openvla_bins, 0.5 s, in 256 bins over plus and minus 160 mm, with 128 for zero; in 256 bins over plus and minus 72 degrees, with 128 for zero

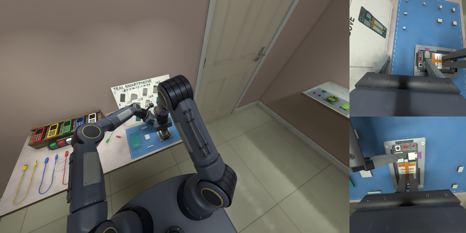R -76 113 833, 0 64 77, 91 -31 26, 8. L -134 39 898, 56 38 74, 41 65 -64, 96. Base. Head -24 50. Camera 736, 0 -64 -76

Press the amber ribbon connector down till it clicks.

128 128 128 128 128 128 31 128 128 128 128 128 128 223 128 128 128 128 128
